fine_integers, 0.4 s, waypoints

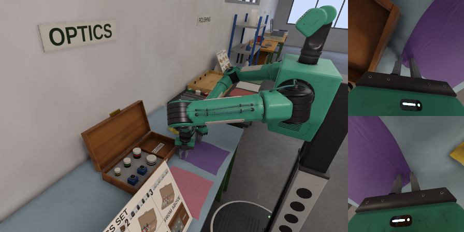R 503 -86 13, 1 1 -100, 87 -49 0, 22. L 519 116 13, 0 0 -100, -93 -36 0, 22. Base. Camera 155 1039 829, 38 -79 -48, -88 -46 6
50339,-8561,1325,-27119,-15845,-166,2227,51860,11571,1324,25877,-17791,28,2218,0,0,0

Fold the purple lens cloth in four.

49797,-8314,1140,-27126,-15851,-143,874,51290,11357,1135,25836,-17755,-82,896,2,9,-2
